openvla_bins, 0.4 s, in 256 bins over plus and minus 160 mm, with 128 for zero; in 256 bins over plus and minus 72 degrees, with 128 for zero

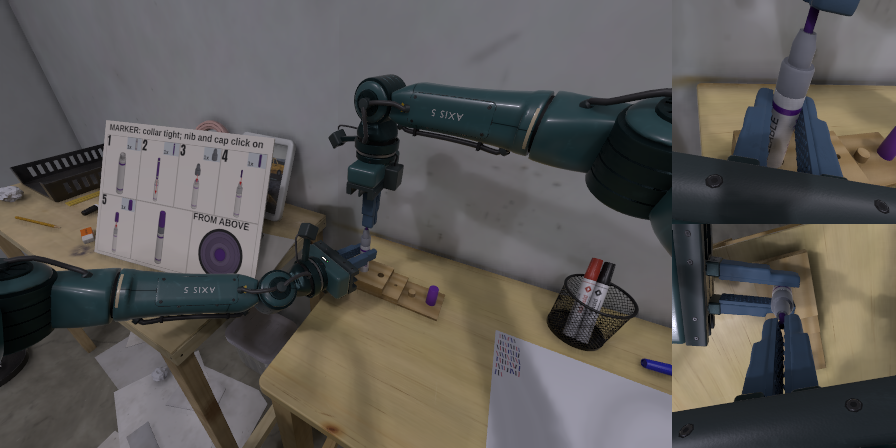R 63 -9 531, -1 82 57, 50 -49 72, 4. L 61 56 578, 77 -26 58, 63 43 -65, 18. Base. Camera 440, 0 -83 -55

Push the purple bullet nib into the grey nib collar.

128 132 131 128 128 128 0 128 128 128 128 128 128 0 128 128 128
